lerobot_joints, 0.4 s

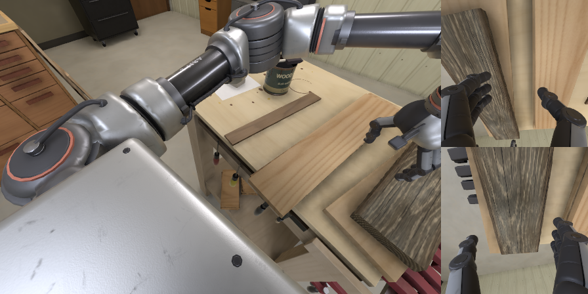R joints 110 20 -116 61 108 -75 -43, 785 -253 125, 20 -2 -98, 19 98 2, 126, tips 0 -75 145, 23 74 147, 0 74 147, -23 74 147. L joints 97 3 -83 76 -92 93 138, 541 -86 125, 16 -7 -98, 41 91 1, 81, tips 0 50 145, 23 -49 147, 0 -49 147, -23 -48 147. Torso joints 599. Base. Camera 106 49 461, 45 40 -80, 66 -75 0
{"right_j1.pos": 110.1, "right_j2.pos": 19.9, "right_j3.pos": -116.1, "right_j4.pos": 60.5, "right_j5.pos": 107.9, "right_j6.pos": -74.9, "right_j7.pos": -42.6, "right_grip.pos": 100, "right_thumb_x.pos": 0.0, "right_thumb_y.pos": -75.3, "right_thumb_z.pos": 145.1, "right_index_x.pos": 23.0, "right_index_y.pos": 73.6, "right_index_z.pos": 146.7, "right_middle_x.pos": 0.0, "right_middle_y.pos": 73.6, "right_middle_z.pos": 146.7, "right_ring_x.pos": -23.0, "right_ring_y.pos": 73.6, "right_ring_z.pos": 146.7, "left_j1.pos": 97.5, "left_j2.pos": 3.4, "left_j3.pos": -83.1, "left_j4.pos": 75.6, "left_j5.pos": -92.3, "left_j6.pos": 92.5, "left_j7.pos": 137.9, "left_grip.pos": 64, "left_thumb_x.pos": 0.0, "left_thumb_y.pos": 50.1, "left_thumb_z.pos": 144.7, "left_index_x.pos": 23.0, "left_index_y.pos": -48.7, "left_index_z.pos": 146.7, "left_middle_x.pos": 0.0, "left_middle_y.pos": -48.6, "left_middle_z.pos": 146.6, "left_ring_x.pos": -23.0, "left_ring_y.pos": -48.4, "left_ring_z.pos": 146.7, "t1.pos": 598.8, "forward.pos": 0.0, "left.pos": 0.0, "turn_left.pos": 0.0}

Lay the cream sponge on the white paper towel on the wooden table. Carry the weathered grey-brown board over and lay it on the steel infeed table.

{"right_j1.pos": 110.1, "right_j2.pos": 19.9, "right_j3.pos": -116.1, "right_j4.pos": 60.6, "right_j5.pos": 107.8, "right_j6.pos": -74.8, "right_j7.pos": -42.5, "right_grip.pos": 100, "right_thumb_x.pos": 0.0, "right_thumb_y.pos": -75.3, "right_thumb_z.pos": 145.1, "right_index_x.pos": 23.0, "right_index_y.pos": 73.6, "right_index_z.pos": 146.8, "right_middle_x.pos": 0.0, "right_middle_y.pos": 73.6, "right_middle_z.pos": 146.8, "right_ring_x.pos": -23.0, "right_ring_y.pos": 73.6, "right_ring_z.pos": 146.8, "left_j1.pos": 98.8, "left_j2.pos": -11.1, "left_j3.pos": -83.9, "left_j4.pos": 61.4, "left_j5.pos": -94.2, "left_j6.pos": 91.3, "left_j7.pos": 148.7, "left_grip.pos": 64, "left_thumb_x.pos": 0.0, "left_thumb_y.pos": 50.8, "left_thumb_z.pos": 144.7, "left_index_x.pos": 23.0, "left_index_y.pos": -49.2, "left_index_z.pos": 146.8, "left_middle_x.pos": 0.0, "left_middle_y.pos": -49.2, "left_middle_z.pos": 146.8, "left_ring_x.pos": -23.0, "left_ring_y.pos": -48.8, "left_ring_z.pos": 146.7, "t1.pos": 598.8, "forward.pos": -0.1, "left.pos": -0.2, "turn_left.pos": 0.0}
